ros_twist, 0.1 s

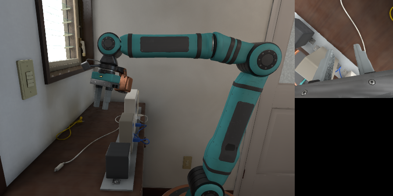R 398 312 178, -1 25 -97, 100 4 0, 38. Camera -121 712 390, 58 -77 -27, -79 -61 4

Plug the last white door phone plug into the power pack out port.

twist: {linear: {x: 0.006, y: 0.214, z: -0.132}, angular: {x: -0.03, y: 0.01, z: 0.60}}
gripper: {position: 0.038}
